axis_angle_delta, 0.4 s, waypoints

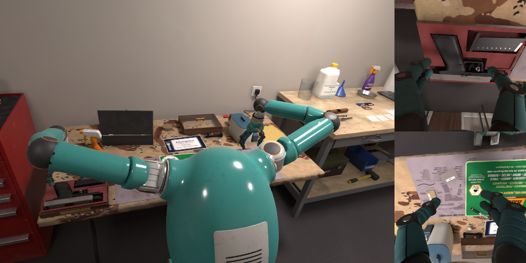R 371 -326 192, 0 0 -100, 0 100 0, 76, tips 0 -47 146, 12 46 147, -12 46 147. L 363 574 109, -6 1 -100, 2 -100 -1, 107, tips 0 62 146, 12 -62 147, -12 -62 147. Base. Camera -560 313 943, 79 -28 -54, -28 -96 9

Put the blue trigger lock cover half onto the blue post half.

right position: 0.1 0.0 0.0; gripper: 7.6; thumb: 0.0 0.0 0.0; index: 0.0 -0.1 0.1; middle: 0.0 0.0 0.0
left position: 8.9 4.7 1.3; rotation: 0.04 -0.21 0.98 11.3; gripper: 8.2; thumb: 0.0 -1.0 0.0; index: 0.0 1.9 -0.1; middle: 0.0 1.7 -0.1
base: 0.0 0.0 0.0
